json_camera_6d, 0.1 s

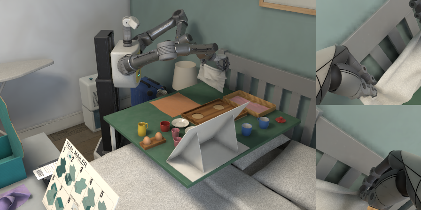R 447 -246 2097, 36 75 56, 85 -51 14, 0, tips 18 47 133, 25 57 135, 7 59 135, -11 52 131. L 334 -302 2243, 16 85 51, -93 30 -21, 0, tips 17 -44 136, 25 -55 136, 6 -55 137, -11 -52 132. Base. Camera 978, -1 -88 -47
{"right": {"position": [0.447, -0.246, 2.097], "rotation": [-0.397, -0.424, 0.814, 0.845, -0.514, 0.145], "gripper": 0.000, "thumb": [0.018, 0.047, 0.133], "index": [0.025, 0.057, 0.135], "middle": [0.007, 0.059, 0.135], "ring": [-0.011, 0.052, 0.131]}, "left": {"position": [0.334, -0.302, 2.243], "rotation": [0.327, 0.442, -0.835, -0.932, 0.299, -0.207], "gripper": 0.000, "thumb": [0.017, -0.044, 0.136], "index": [0.025, -0.055, 0.136], "middle": [0.006, -0.055, 0.137], "ring": [-0.011, -0.052, 0.132]}, "base": [0.000, 0.000, 0.000]}

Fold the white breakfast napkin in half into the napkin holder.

{"right": {"position": [0.460, -0.251, 2.106], "rotation": [-0.408, -0.420, 0.810, 0.835, -0.532, 0.145], "gripper": 0.000, "thumb": [0.019, 0.056, 0.129], "index": [0.023, 0.050, 0.133], "middle": [0.006, 0.055, 0.134], "ring": [-0.011, 0.052, 0.131]}, "left": {"position": [0.347, -0.302, 2.254], "rotation": [0.327, 0.443, -0.835, -0.931, 0.304, -0.203], "gripper": 0.000, "thumb": [0.019, -0.063, 0.130], "index": [0.023, -0.045, 0.132], "middle": [0.006, -0.049, 0.134], "ring": [-0.011, -0.052, 0.132]}, "base": [0.000, 0.000, 0.000]}
